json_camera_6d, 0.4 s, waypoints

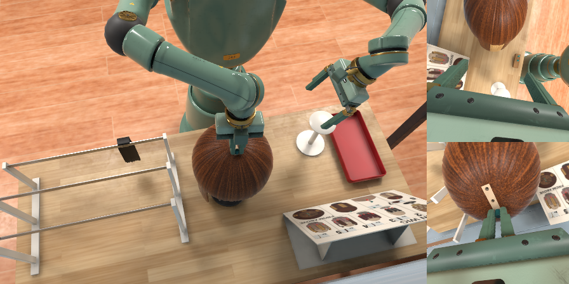R 61 18 893, 0 60 80, 100 -6 4, 11. L 274 -95 892, -49 47 74, -20 -88 43, 110. Base. Camera 1205, 0 -43 -90
{"right": {"position": [0.061, 0.018, 0.893], "rotation": [-0.070, -0.798, 0.599, 0.998, -0.057, 0.041], "gripper": 0.011}, "left": {"position": [0.274, -0.095, 0.892], "rotation": [-0.849, -0.057, -0.525, -0.204, -0.882, 0.425], "gripper": 0.110}, "base": [0.000, 0.000, 0.000]}

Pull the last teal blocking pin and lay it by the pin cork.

{"right": {"position": [0.073, -0.031, 0.860], "rotation": [-0.085, -0.794, 0.602, 0.996, -0.076, 0.041], "gripper": 0.000}, "left": {"position": [0.274, -0.096, 0.892], "rotation": [-0.849, -0.057, -0.525, -0.204, -0.882, 0.426], "gripper": 0.110}, "base": [0.000, 0.000, 0.000]}
